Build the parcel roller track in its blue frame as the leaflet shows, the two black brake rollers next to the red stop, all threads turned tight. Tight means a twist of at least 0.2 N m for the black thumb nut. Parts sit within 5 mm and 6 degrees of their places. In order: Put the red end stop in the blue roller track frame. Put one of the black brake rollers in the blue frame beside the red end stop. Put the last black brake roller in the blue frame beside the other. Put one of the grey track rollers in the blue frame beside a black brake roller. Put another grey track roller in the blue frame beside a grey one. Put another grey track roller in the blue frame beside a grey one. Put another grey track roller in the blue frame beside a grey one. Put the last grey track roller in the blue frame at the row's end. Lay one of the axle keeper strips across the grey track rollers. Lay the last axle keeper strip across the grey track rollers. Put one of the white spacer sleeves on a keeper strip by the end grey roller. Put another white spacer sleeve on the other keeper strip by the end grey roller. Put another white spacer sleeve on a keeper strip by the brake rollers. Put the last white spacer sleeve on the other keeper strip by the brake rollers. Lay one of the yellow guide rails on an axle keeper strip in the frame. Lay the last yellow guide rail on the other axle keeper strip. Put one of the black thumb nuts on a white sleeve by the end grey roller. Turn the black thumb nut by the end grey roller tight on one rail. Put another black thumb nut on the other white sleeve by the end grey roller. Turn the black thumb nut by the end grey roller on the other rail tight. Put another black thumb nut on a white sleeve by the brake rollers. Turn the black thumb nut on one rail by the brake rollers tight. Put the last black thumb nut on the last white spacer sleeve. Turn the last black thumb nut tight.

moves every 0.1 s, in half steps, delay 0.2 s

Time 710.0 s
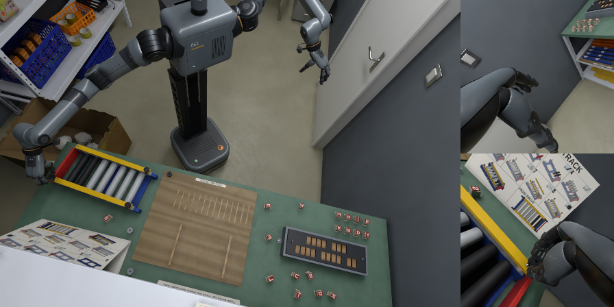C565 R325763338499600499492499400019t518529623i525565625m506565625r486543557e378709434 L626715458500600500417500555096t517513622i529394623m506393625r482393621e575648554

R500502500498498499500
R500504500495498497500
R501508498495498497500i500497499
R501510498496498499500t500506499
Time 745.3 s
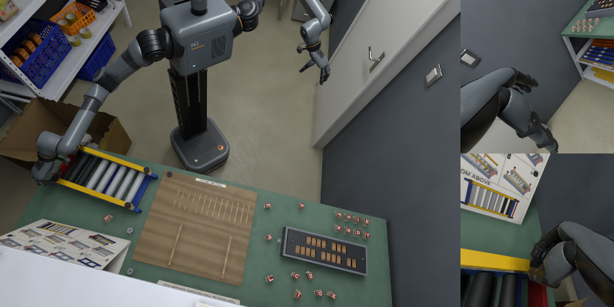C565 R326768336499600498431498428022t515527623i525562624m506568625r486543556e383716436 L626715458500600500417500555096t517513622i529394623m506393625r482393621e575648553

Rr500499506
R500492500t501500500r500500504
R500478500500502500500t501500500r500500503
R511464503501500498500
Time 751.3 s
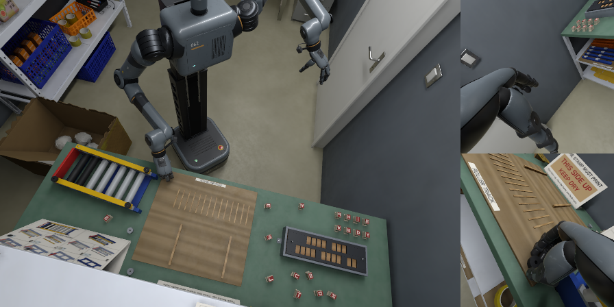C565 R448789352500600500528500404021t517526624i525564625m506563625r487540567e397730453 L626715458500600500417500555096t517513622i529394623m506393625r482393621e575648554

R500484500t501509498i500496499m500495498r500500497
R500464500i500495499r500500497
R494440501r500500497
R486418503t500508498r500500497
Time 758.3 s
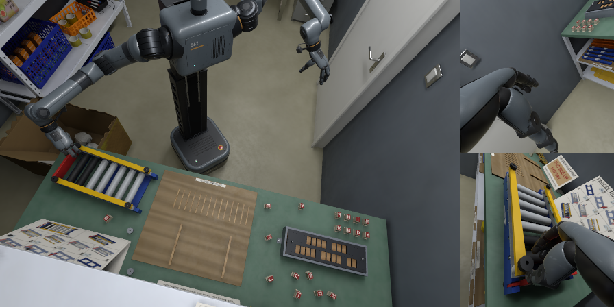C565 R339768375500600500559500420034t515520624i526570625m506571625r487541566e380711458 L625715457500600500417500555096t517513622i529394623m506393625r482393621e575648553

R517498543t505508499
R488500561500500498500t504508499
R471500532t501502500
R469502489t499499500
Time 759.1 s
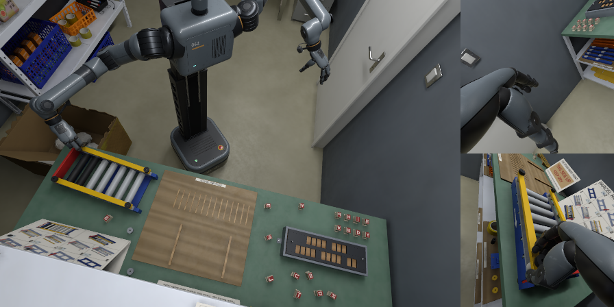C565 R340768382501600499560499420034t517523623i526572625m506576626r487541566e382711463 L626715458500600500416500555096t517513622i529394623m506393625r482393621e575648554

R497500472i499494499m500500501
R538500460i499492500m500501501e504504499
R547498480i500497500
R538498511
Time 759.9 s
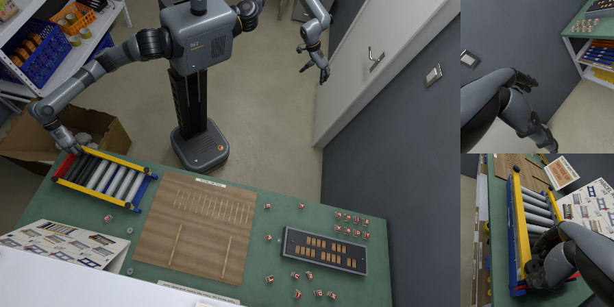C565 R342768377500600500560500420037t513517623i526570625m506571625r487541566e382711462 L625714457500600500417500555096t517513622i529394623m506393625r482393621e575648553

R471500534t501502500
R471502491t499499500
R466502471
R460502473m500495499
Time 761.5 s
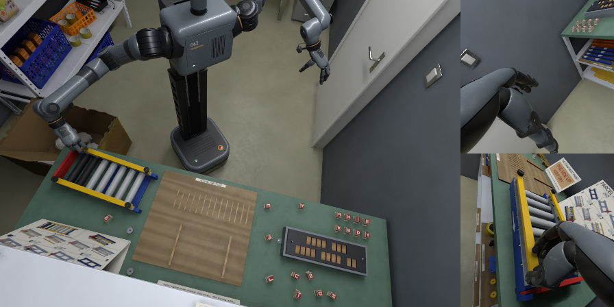C565 R345768381500600500560500420034t517521624i526571624m506572624r487541566e383712466 L626715458500600500417500555096t517513622i529394623m506393625r482393621e575648553

R466502471
R460502473m500495499 L495498495
R456502480m500494499
R459500483
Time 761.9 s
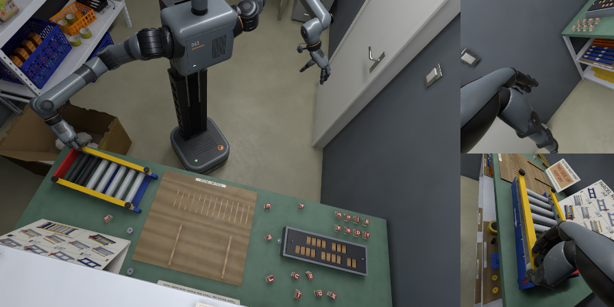C565 R340768383501600499560499420034t517523624i526571624m506576625r487541566e382711464 L626715458500600500416500555096t517513622i529394623m506393625r482393621e575648554

R497500472i499494500m500499500
R540500460i499493499m500501500e502504500
R549498480i500497500
R538498513i500499500
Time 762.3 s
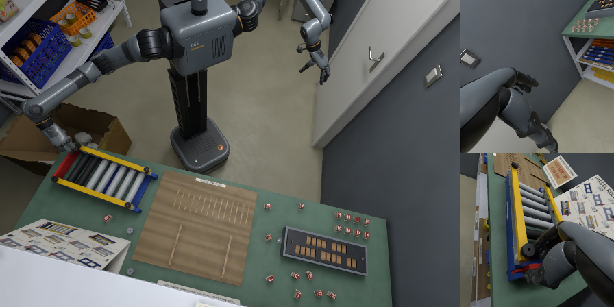C565 R334768378501600500560499420033t517522624i526573625m506570624r487541566e379710456 L625715458500600500417500555096t517513622i529394623m506393625r482393621e575647553

R538500522i500501500 L503502503
R538498522t504504500
R517498543t505507500
R488500561t504508499
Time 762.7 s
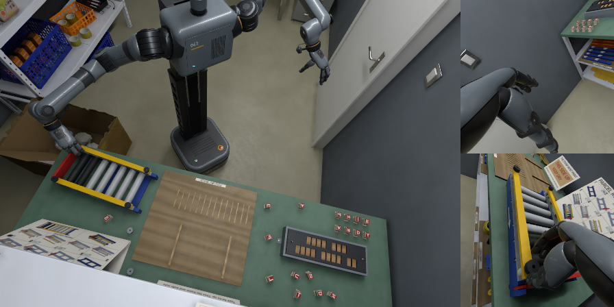C565 R342768377500600500559500420038t513516624i526571625m506571624r487541566e381711463 L625715457501600500417500555096t517513622i529394623m506393625r482393621e575648553

R471502532t501502500
R469502489t499500500
R466502469
R460502473t499499500m500495499 L497498495
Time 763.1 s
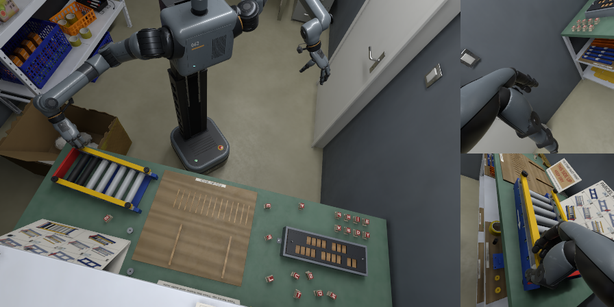C565 R342768386500600499560499420033t518524623i526571624m506574625r487541566e383711468 L626715458500600500417500555096t517513622i529394623m506393625r482393621e575648553

R456502482m500494499
R461498483 L498498499
R497500472i499494500m500499500
R538500460i499493499m500501500
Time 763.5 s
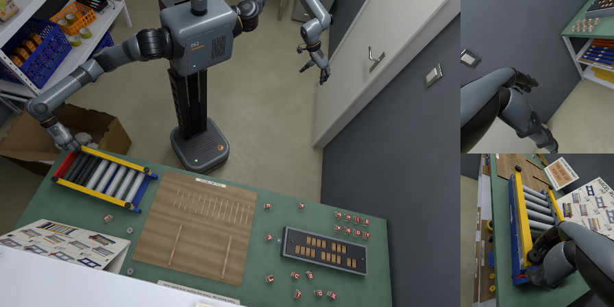C565 R336768380501600500560499420035t517522624i526577625m506571624r487541566e380710459 L626715457500600500416500555096t517513622i529394623m506393625r482393621e575647553

R549500480 L500500502
R538498511i500499500
R539498524i500501500 L503502503
R541500517t504504500
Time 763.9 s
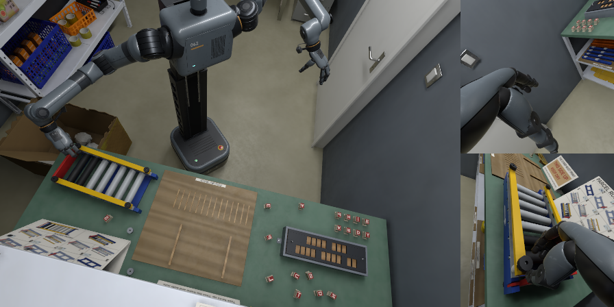C565 R339768375500600500560500420033t515521624i526570624m506571624r487541566e380711458 L625714457501600500417500555096t517513622i529394623m506393625r482393621e575647553

R531500507t505507499i500501500
Rt504508499
Rt502506499
Rt499501500
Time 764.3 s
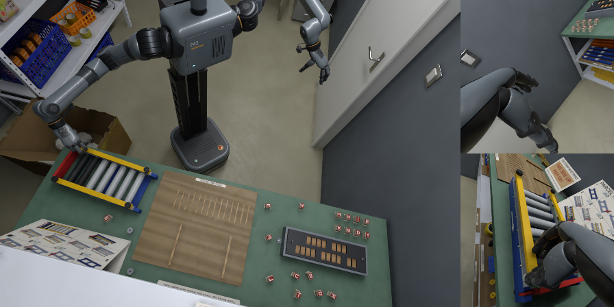C565 R346768379500600500559500420035t517519624i526571624m506571624r487541566e383712465 L625715458500600500417501555096t517513622i529394623m506393625r482393621e575647553

hold
hold
R484500537t498500500
R472500562t498499500 L500500498
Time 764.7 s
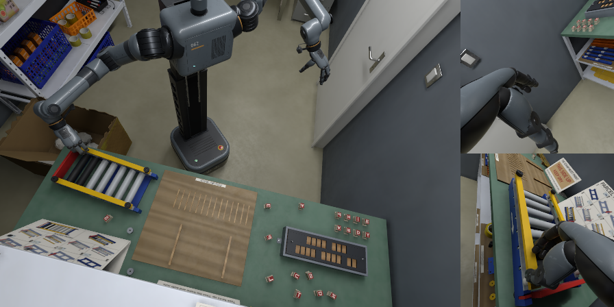C565 R346768378500600500560500420032t519523623i526571624m506571624r487541566e383712465 L626715458500600500417500555096t517513622i529394623m506393625r482393621e575647553

R468500537
R471500492 L498498500
R467500473
R460502471m500493499
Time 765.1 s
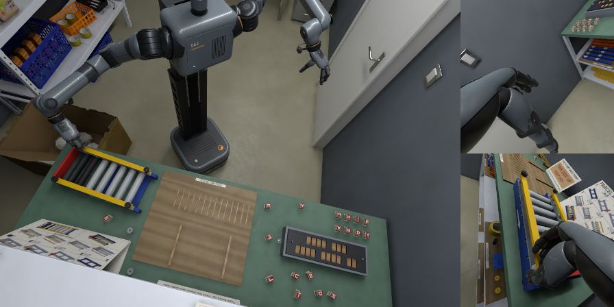C565 R342768386501600499560499420034t517523623i526571624m506575625r487541566e383711468 L626715458500600500417500555096t517513622i529394623m506393625r482393621e575647553

R456502478m500492498
R458500481
R497500472i499493499m500499500
R540500460i499492499m500502500
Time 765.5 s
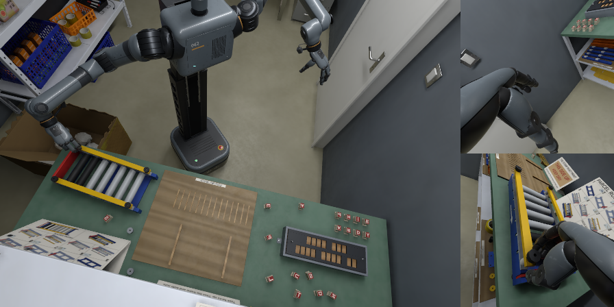C565 R336768380501600500560499420035t517522623i526577625m506571624r487541566e380710459 L626715457500600500416500555096t517513622i529394623m506393625r482393621e575647553

R551498480i500497500m500502501
R540498511i500500501
R536500522t502501500i500502500e512502542 L503500503
R537500524t505504500i500501500
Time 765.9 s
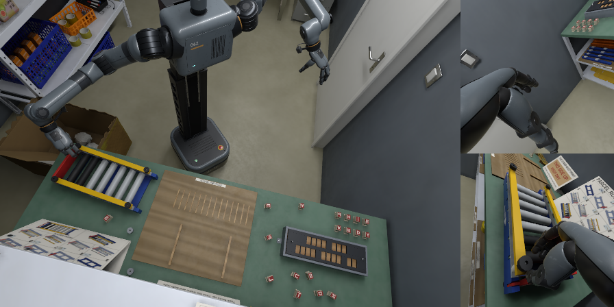C565 R339768375500600500560500420033t515521623i526570624m506571624r487541566e380711458 L625715457500600500417500555096t517513622i529394623m506393625r482393621e575647553

R517500543t506507500
R488500561t504508500
R473500531t500502500
R469500489 L498500499
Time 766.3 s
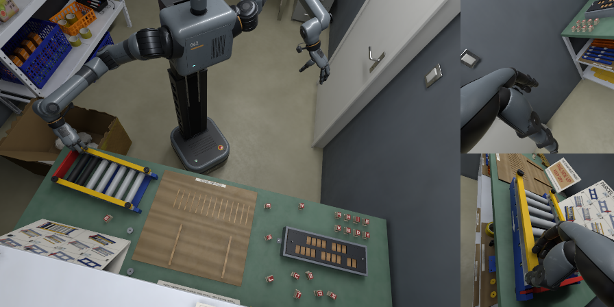C565 R345768381500600500560500420034t517521624i526571625m506571625r487541566e383711467 L625714458500600500417500555096t517513622i529394623m506393625r482393621e575648553

R466502469
R460502473t499499500
R456502482m500494498 L497498497
R459500483
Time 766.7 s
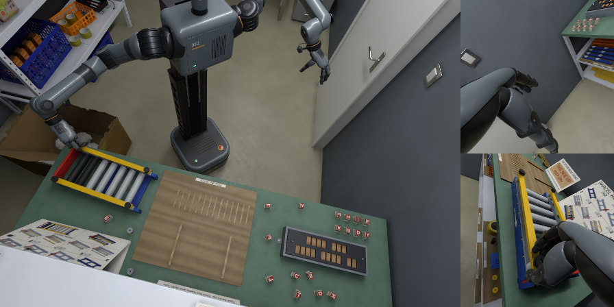C565 R340768382501600499560499420034t517523624i526571625m506576626r487541566e381710464 L626715458500600500416500555096t517513622i529394623m506393625r482393621e575648554

R497500472i499494499m500499500
R540500460i499493499m500501500 L498498500
R549500480
R538498511i500499500m500501500 L502502500
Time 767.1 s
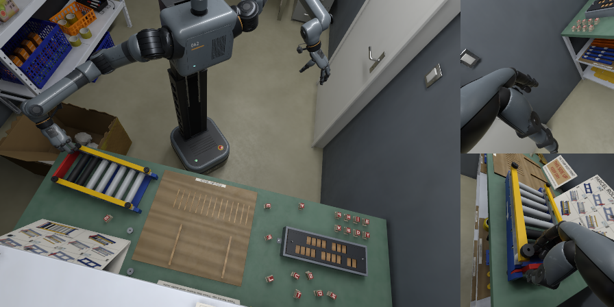C565 R334768378501600500560499420033t517522624i526573625m506570624r487541566e379709456 L626715458500600500417500555096t517513622i529394623m506393625r482393621e575648553

R537498524i500501500
R539498524t504504500 L501500506
R517500543t505507499
R487500559t504507499
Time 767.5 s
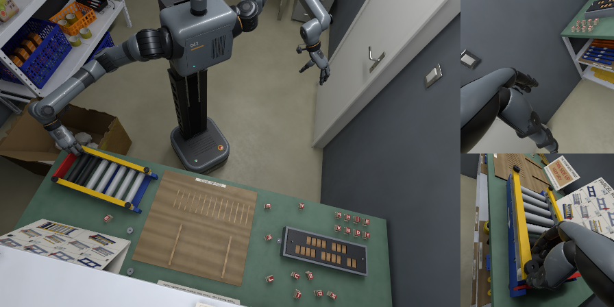C565 R342768377500600500560500420038t513517624i526570624m506571624r487541566e381711462 L625715457500600500417500555096t517513622i529394623m506393625r482393621e575648553

R471500532t501502500
R469502489t499499500
R466502471
R460502473t499499500m500495499 L497500495
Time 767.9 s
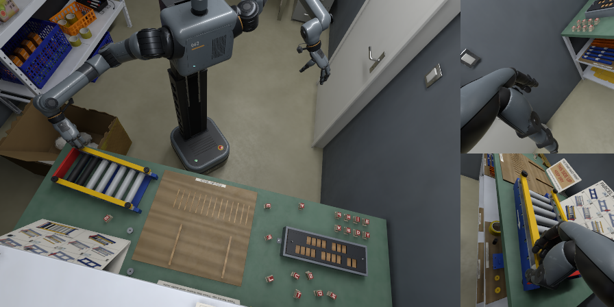C565 R342768386500600499560499420033t518523623i526571624m506574625r487541566e383711468 L626715458500600500417500555096t517513622i529394623m506393625r482393621e575648553

R456502482m500494499
R461500483
R497500472i499494499m500499500 L499498502
R540500460i499493499m500501500e504504501
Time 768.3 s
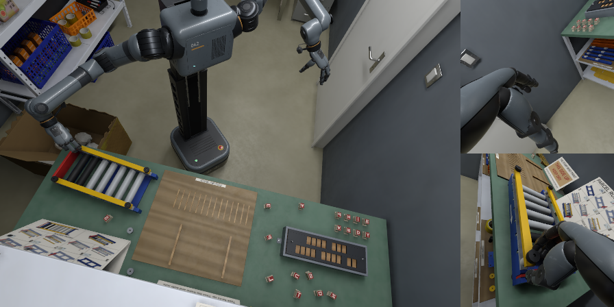C565 R336768380501600500560499420036t517522623i526577625m506572624r487541566e380710459 L626715457500600500417500555096t517513622i529394623m506393625r482393621e575647553

R549498482i500497500
R538498513i500500501
R538500522 L503502503
R538500522t504505500i500501500
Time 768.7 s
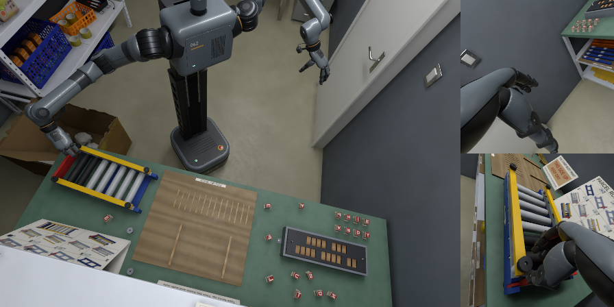C565 R339768375500600500560500420033t515521623i526570624m506571624r487541566e380710458 L625714457500600500417500555096t517513622i529394623m506393625r482393621e575647553

R517500543t505507500
R488498561t504508500
R471500532t501502500
R469502489t499500500
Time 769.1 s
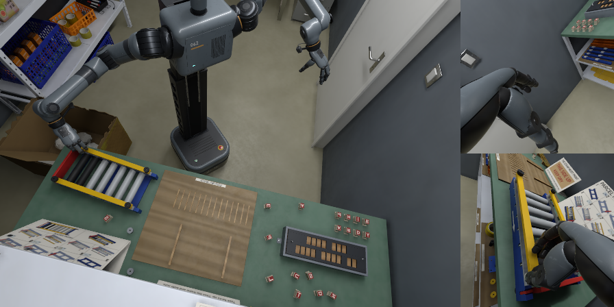C565 R345768381500600500560500420034t517521624i526571625m506571624r487541566e383711467 L626715458500600500417500555096t517513622i529394623m506393625r482393621e575647553

R466502469t499499500
R460502473t499499500m500495499 L497498495
R454502480m500494499
R459500483 L498498499
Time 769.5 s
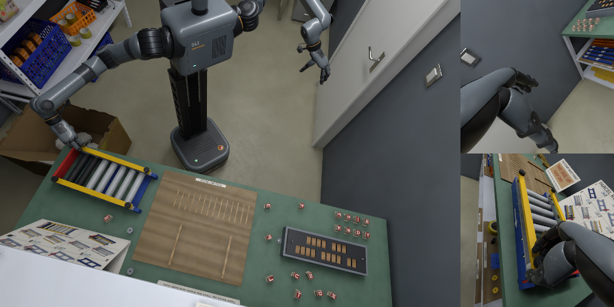C565 R340768382501600499560499420034t517523624i526572625m506576625r487541566e381710464 L626715458500600500416500555096t517513622i529394623m506393625r482393621e575647554

R497500472i499493499m500500501
R540500462i499493499m500501500
R551498480i500497500m500501500
R537498510i500500501 L502500501
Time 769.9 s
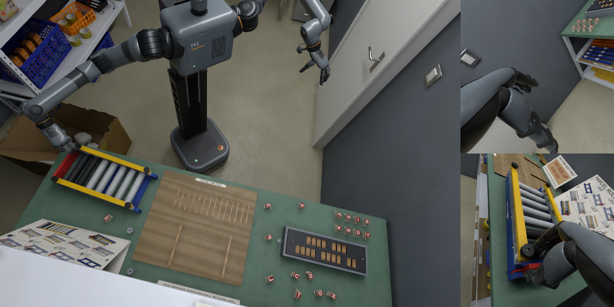C565 R334768378501600500560499420033t517522624i526573625m506570624r487541566e379709456 L625715457500600500417500555096t517513622i529394623m506393625r482393621e575647553

R536500522i500501500
R538500522t507503500i500501500
R513500520t510506500 L503502505
R483500514t510510500
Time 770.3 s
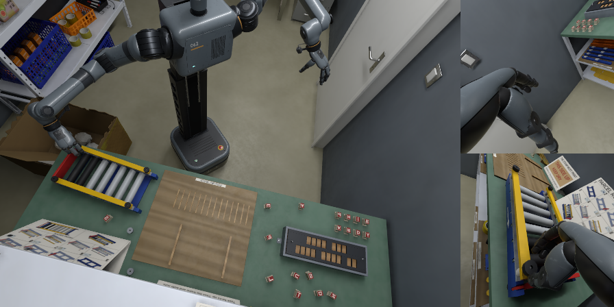C565 R342768377500600500560500420037t509517623i526571625m506571624r487541566e381711462 L625714457501600500417500555096t517513622i529394623m506393625r482393621e575647553

R475500508t505507499
R484502500t500501500
Rt497498500
hold
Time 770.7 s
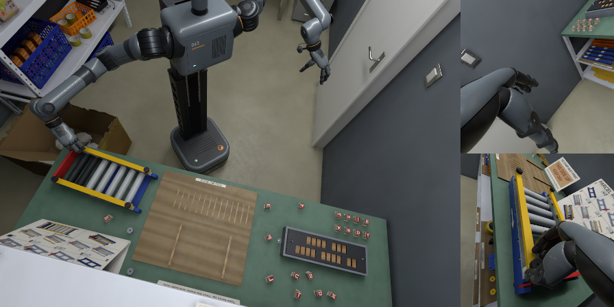C565 R341768380500600500560499420031t520524624i526571625m506571624r487541566e381711463 L626715458500600500417500555096t517513622i529394623m506393625r482393621e575647553

R501498504 L502502500
R501498504
hold
hold
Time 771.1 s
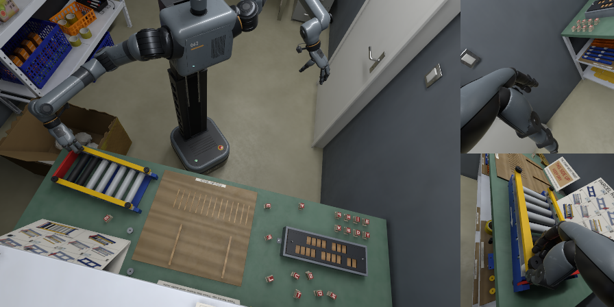C565 R340769380501600500560499420032t517522623i526571625m506571625r487541566e381711463 L625715458500600500417500555096t517513622i529394623m506393625r482393621e575647553

L498498500
R500502500
hold
hold
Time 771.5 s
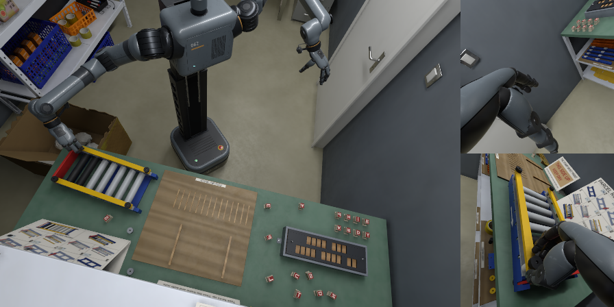C565 R340769380500600500560499420033t517522623i526571625m506571624r487541566e381711463 L625715458500600500417500555096t517513622i529394623m506393625r482393621e575647553

hold
hold
hold
Rt500505500i499494500m500495500
